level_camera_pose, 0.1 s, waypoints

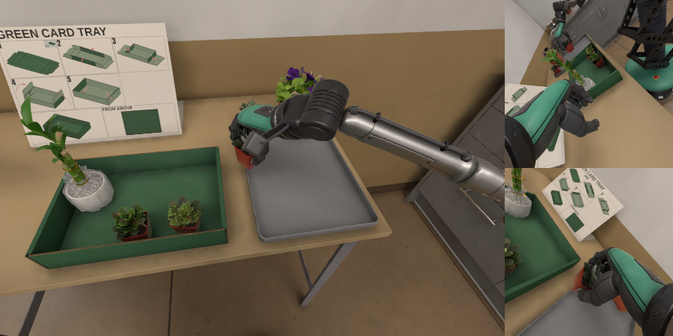R -3 353 372, -14 98 16, -62 -21 76, 47, tips 15 15 125, 21 77 125, 4 78 125, -13 79 122, -27 75 109. L -537 319 253, 7 100 1, -99 7 -15, 37, tips 15 -21 124, 21 -73 126, 4 -73 125, -12 -73 121, -27 -75 109. Base. Head -10 40. Camera 1283, 2 74 67, 100 -2 0
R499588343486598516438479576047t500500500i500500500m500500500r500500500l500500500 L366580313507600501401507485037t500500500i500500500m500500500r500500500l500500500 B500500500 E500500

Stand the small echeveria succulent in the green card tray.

R482580331485598514431479569033t501518497i500495500m500498499r500497500 Li500501500m500499501 B500501500 E504500
